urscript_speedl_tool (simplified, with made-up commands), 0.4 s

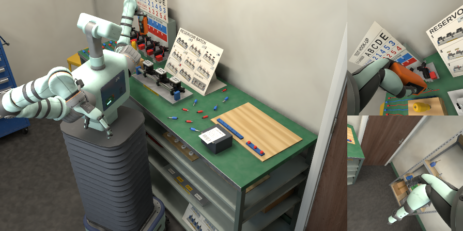R -287 778 958, 0 100 0, 88 0 -47, 81, tips 13 -10 103, 18 89 104, 3 90 105. L -235 966 2234, 0 100 0, -47 0 -88, 35, tips 14 -15 104, 20 -64 105, 6 -63 105. Base. Camera 1284, -3 60 80, 100 4 0

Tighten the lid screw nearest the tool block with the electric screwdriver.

right: speedl(in_tool([0.000, 0.000, 0.000, 0.00, 0.00, 0.00]), a=5)
right: rq_move(0)
right: set_thumb([0.000, 0.000, 0.000])
right: set_index([0.000, 0.000, 0.000])
right: set_middle([0.000, 0.000, 0.000])
left: speedl(in_tool([0.066, 0.098, 0.026, 0.01, 0.00, 0.69]), a=5)
left: rq_move(190)
left: set_thumb([0.000, 0.000, 0.000])
left: set_index([0.000, 0.000, 0.000])
left: set_middle([0.000, 0.000, 0.000])
set_base([0.000, 0.000, 0.000])
